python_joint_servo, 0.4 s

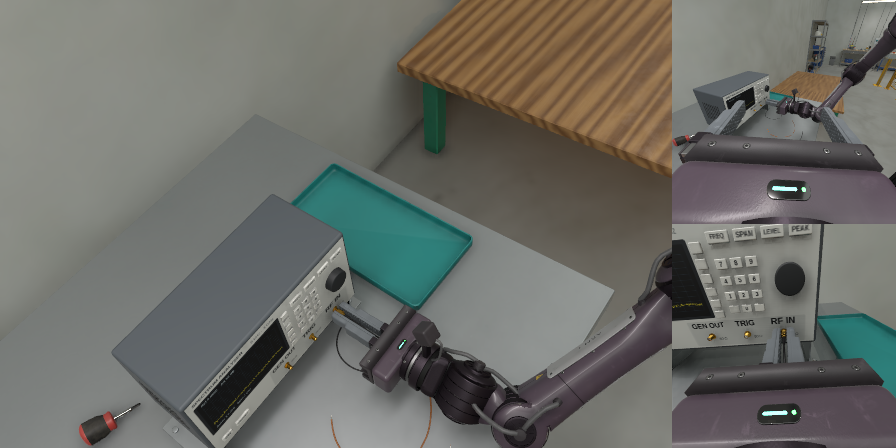R joints 17 33 -70 80 67 -16 -140, 584 -224 89, 98 -18 -1, -18 -98 1, 8. L joints -22 70 8 117 -32 48 -135, 418 174 299, 21 -98 -7, -98 -21 -5, 110. Torso joints 838. Base. Camera 279 138 906, 38 -49 -78, -87 -47 -13
right.servo_j([0.294, 0.572, -1.220, 1.403, 1.162, -0.280, -2.441])
right.gripper.move(0.008)
left.servo_j([-0.376, 1.215, 0.134, 2.043, -0.556, 0.832, -2.361])
left.gripper.move(0.110)
torso.move(0.838)
base.move(0.000, 0.000, 0.000)

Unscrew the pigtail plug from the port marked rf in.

right.servo_j([0.263, 0.556, -1.174, 1.402, 1.147, -0.246, -2.249])
right.gripper.move(0.023)
left.servo_j([-0.364, 1.216, 0.121, 2.038, -0.555, 0.832, -2.360])
